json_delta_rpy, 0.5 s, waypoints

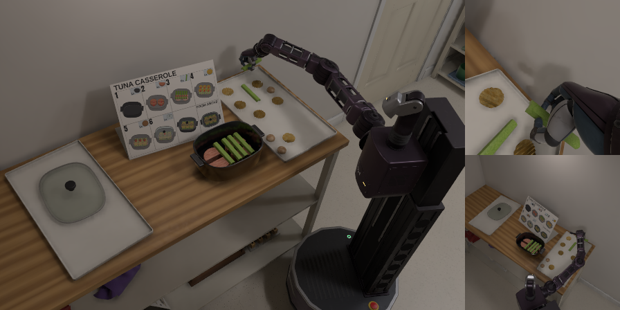R 440 -675 105, 1 0 -100, 60 -80 0, 10, tips 15 22 91, 15 51 92, 6 37 53, -8 35 48, -18 35 43. Base. Camera 821 983 1398, -14 -65 -74, -99 14 6

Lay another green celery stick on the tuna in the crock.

{"arm": {"position": {"x": 38.9, "y": 115.1, "z": 14.3}, "rotation": {"roll": 1.4, "pitch": 1.2, "yaw": 18.1}, "grip": 0.00, "thumb": {"thumb_x": -0.9, "thumb_y": 4.5, "thumb_z": -2.8}, "index": {"index_x": 2.0, "index_y": -10.0, "index_z": -5.0}, "middle": {"middle_x": 0.0, "middle_y": 0.1, "middle_z": 0.0}, "ring": {"ring_x": -0.6, "ring_y": 0.5, "ring_z": -0.5}, "little": {"little_x": 0.4, "little_y": -0.7, "little_z": 0.4}}, "base": {"forward": 0.0, "left": 0.1, "turn_left": 0.0}}
